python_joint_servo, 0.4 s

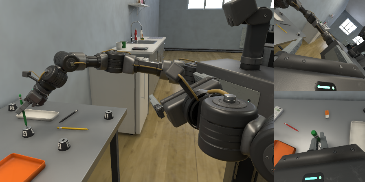R joints 100 39 -92 58 -54 -21 -64, 813 -449 122, 74 -19 -65, -24 -97 1, 8. L joints 71 35 -26 114 -56 39 -64, 420 77 324, -28 -96 -7, -88 23 41, 110. Torso joints 594. Base. Camera 702 449 486, -41 -85 -35, -90 43 0
right.servo_j([1.742, 0.672, -1.608, 1.012, -0.946, -0.375, -1.125])
right.gripper.move(0.008)
left.servo_j([1.242, 0.615, -0.462, 1.983, -0.977, 0.683, -1.119])
left.gripper.move(0.110)
torso.move(0.594)
base.move(0.000, 0.000, 0.000)

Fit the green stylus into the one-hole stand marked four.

right.servo_j([1.725, 0.680, -1.610, 1.027, -0.928, -0.384, -1.122])
right.gripper.move(0.000)
